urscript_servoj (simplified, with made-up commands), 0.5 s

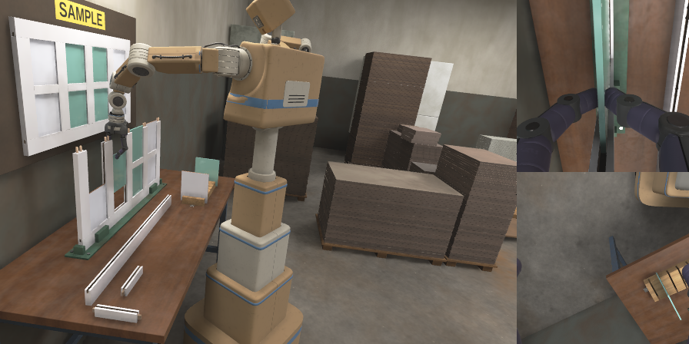R joints 116 2 71 133 83 30 38, 172 -496 1294, 0 0 -100, 0 100 0, 126, tips 0 -74 146, 0 74 147. L joints 87 42 -121 62 -57 10 148, 453 453 1035, 5 3 -100, -83 -55 -6, 0, tips 0 7 145, 0 -7 146. Torso joints 748. Base. Camera -809 1172 1453, 55 -78 -30, -79 -61 11
right: servoj([2.0243, 0.0421, 1.2465, 2.3264, 1.4516, 0.5268, 0.6654])
right: rq_move(0)
right: set_thumb([0.000, -0.074, 0.146])
right: set_index([0.000, 0.074, 0.147])
left: servoj([1.5151, 0.7274, -2.1174, 1.0751, -0.9908, 0.1787, 2.5861])
left: rq_move(255)
left: set_thumb([0.000, 0.007, 0.145])
left: set_index([0.000, -0.007, 0.146])
set_torso([0.748])
set_base([0.000, 0.000, 0.0000])

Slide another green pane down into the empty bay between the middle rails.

right: servoj([2.0242, 0.0423, 1.2461, 2.3272, 1.4512, 0.5268, 0.6640])
left: servoj([1.2457, 0.5600, -2.1224, 0.7038, -0.8090, 0.2698, 2.5122])
left: rq_move(254)
left: set_thumb([0.000, -0.022, 0.126])
left: set_index([0.000, 0.037, 0.109])
